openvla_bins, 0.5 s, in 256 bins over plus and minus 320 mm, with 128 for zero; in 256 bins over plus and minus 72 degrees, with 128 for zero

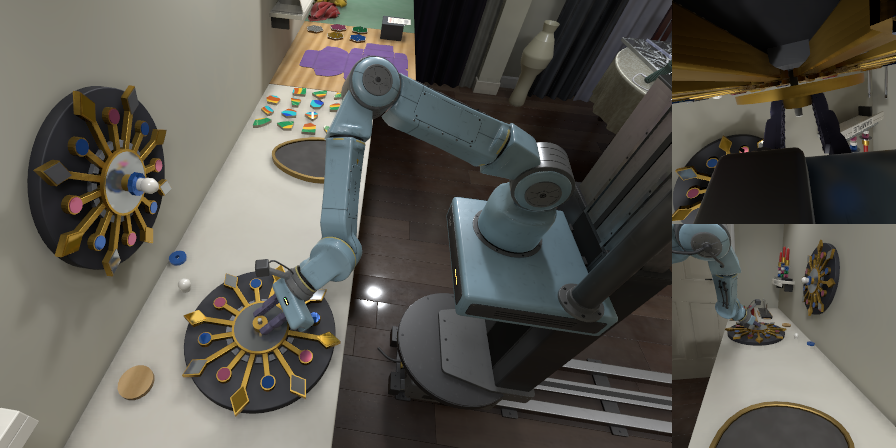R -148 179 723, -77 62 13, 45 68 -58, 28. Base. Camera 1514, 6 -68 -73

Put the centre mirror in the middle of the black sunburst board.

128 130 130 128 128 128 141 128 128 128
